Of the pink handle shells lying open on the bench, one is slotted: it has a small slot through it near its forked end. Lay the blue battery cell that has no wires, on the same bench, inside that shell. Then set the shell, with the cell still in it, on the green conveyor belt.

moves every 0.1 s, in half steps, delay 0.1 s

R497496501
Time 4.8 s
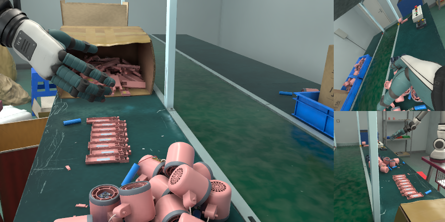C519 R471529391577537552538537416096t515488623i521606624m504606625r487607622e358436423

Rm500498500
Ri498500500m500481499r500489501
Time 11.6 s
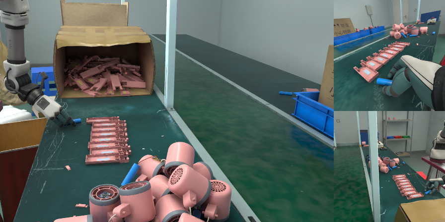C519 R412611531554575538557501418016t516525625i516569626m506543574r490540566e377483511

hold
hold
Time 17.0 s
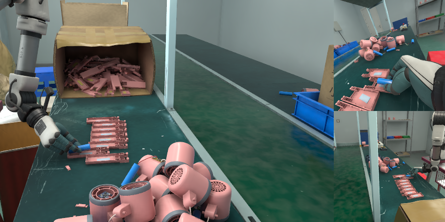C519 R435608469575564516521500402005t516532624i516560626m506545562r490543556e398485503

Rt500499500i500501500
Rt500497500i500503500
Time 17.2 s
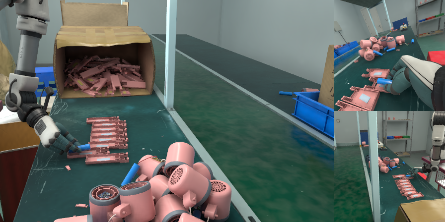C519 R435608469575564516521500402006t515532624i515560626m506545562r490543556e398485503

Rt500495500i500505500
Rt500483499i500518499m500499505r500498504
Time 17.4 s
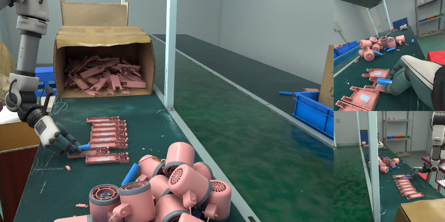C519 R435608469575564516521500402008t515530624i515562626m506545562r490543556e398485503

Rt500482500i500520500m500499504r500497506
Ri500514500m500498508r500497507
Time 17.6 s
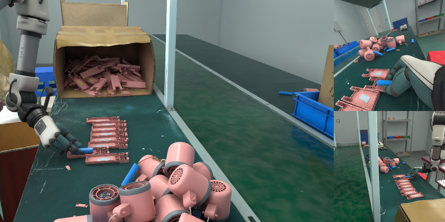C519 R435608469575564516521500402016t515525624i515568626m506544563r490542557e398485503

Rm500500506r500499506
Rm500500506
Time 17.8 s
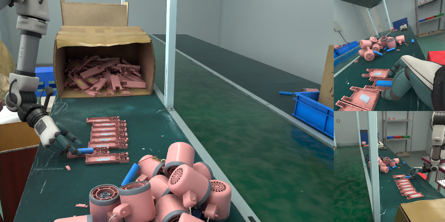C519 R435608469575564516521500402034t515513624i515581626m506543567r490540562e398485503

hold
Rm500500502
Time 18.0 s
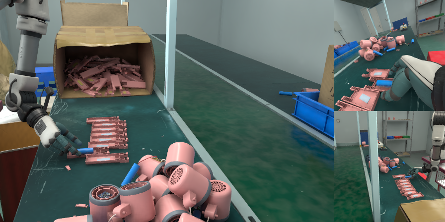C519 R435608469575564516521500402037t515511624i515582626m506543572r490540565e398485503

Rr500500501
Rm500500501
R498496499
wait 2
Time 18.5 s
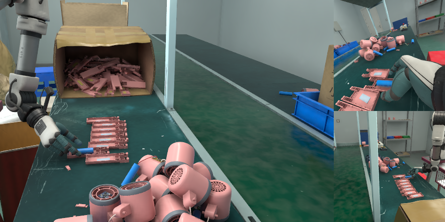C519 R435608469575564516521500402037t515511624i515582626m506543574r490540566e398485503

hold
R500496500499500502500
R505498503498500510500
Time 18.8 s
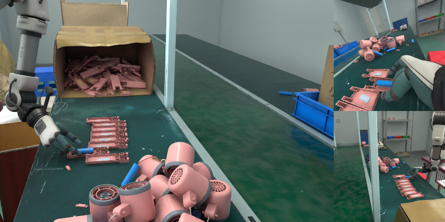C519 R435608469575564516521500402037t515511624i515582626m506543574r490540566e398485503

R511500505496500518500
R508504502495498524500
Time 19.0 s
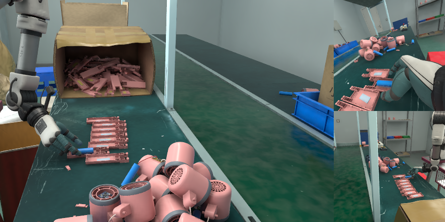C519 R436608470573566516521500402037t515511624i515582626m506543574r490540566e398483502

R503504499495498524500
R499508497496498518500
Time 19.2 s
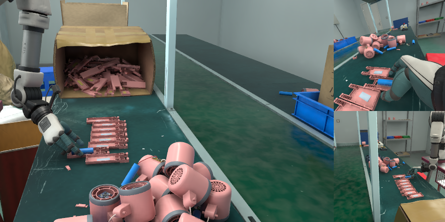C519 R437609470567572515522500402037t515511624i515582626m506543574r490540566e400480498

R499510497497500512500
R499506497
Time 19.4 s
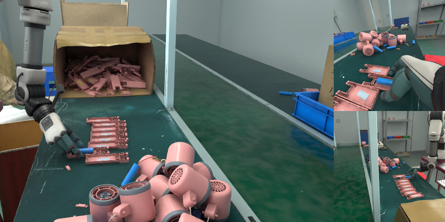C519 R436610470562577514522500402037t515511624i515582626m506543574r490540566e401478496

hold
R498498499
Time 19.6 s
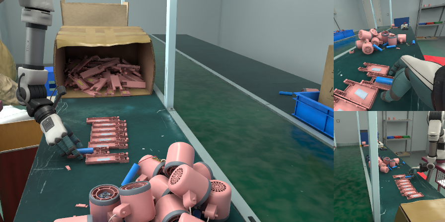C519 R436611470560579513522500402037t515511624i515582626m506543574r490540566e402478495

Rt500505500i500495500
R498498499
Ri500495500
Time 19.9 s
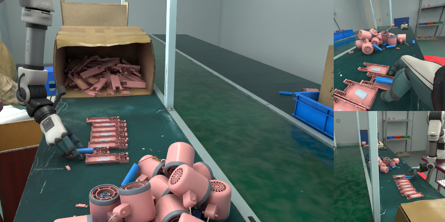C519 R436611469560579513522500402036t515511624i515581626m506543574r490540566e402478495

Rt500504500i500495500
Rt499504500i499495500
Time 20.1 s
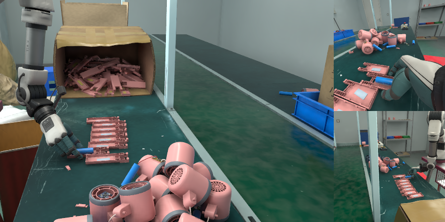C519 R436611469560579513522500402031t516515624i515577626m506543574r490540566e402478495

Rt499504500i499494500
Rt499504500i500494500
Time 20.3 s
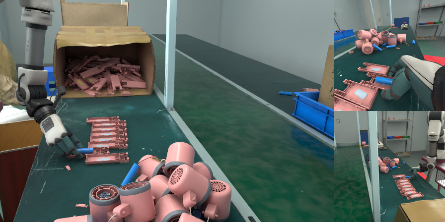C519 R436611469560579513522500402027t516516624i515574626m506543574r490540566e402478495

Rt500503499i501496499
Rt500507499i501492498m500500498r500501498
Rt500510499i501490498m500500497r500500497
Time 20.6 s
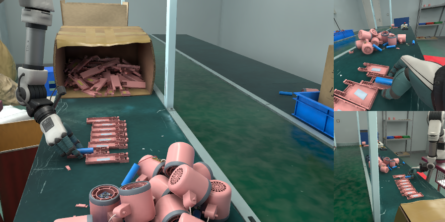C519 R436611469560579513522500402026t515517625i515573626m506543574r490540566e402478495

Rt500506499i500494499m500500497r500500497
Rt500505499i500496499m500500497r500500497
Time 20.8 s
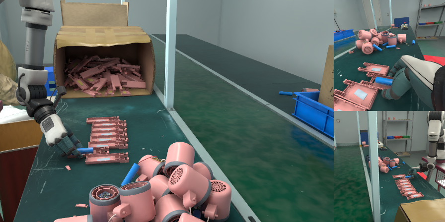C519 R436611469560579513522500402026t516517624i515572625m506543573r490541564e402478495

Rm500500497r500500497
Rm500500497
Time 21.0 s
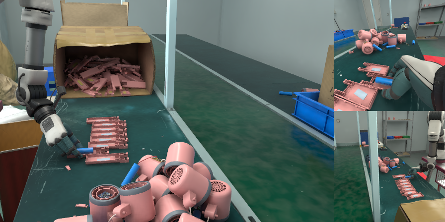C519 R436611469560579513522500402026t516517624i515572625m507543570r490540562e402478495

Rm500500497r500501498
R498488499t500507499i501493499m500500497r500501498
R500470500t500509499i501492499m500500497r500501498
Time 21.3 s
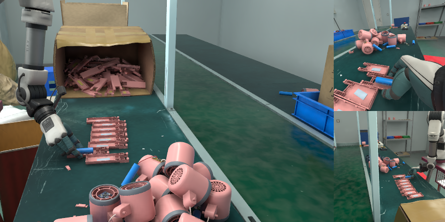C519 R436611469560579513522500402026t516517624i515572625m507543568r490541560e402479495

R514452504t500510499i501491499r500501498
R539440512500498500500t501511499i502490498m500501498r500501498
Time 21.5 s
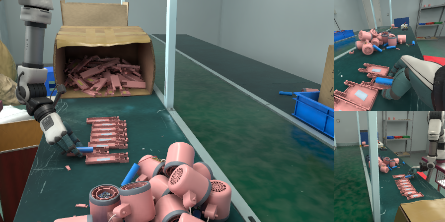C519 R437609469560579513522500402026t515517624i515572625m507543566r490541559e401476494

R568446521500496500500t501509499m500501498r500501498
R589462526501494498500t501510499i502489498r500501498
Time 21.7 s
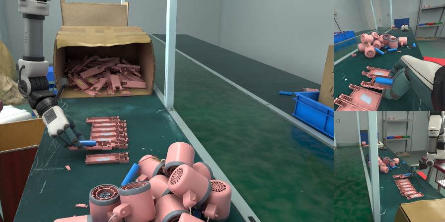C519 R440603470560579514523500403025t515518624i515572625m507544565r490542558e399470489

R603478530501494498500t501511498i501489498m500501499
R610486534501492498500
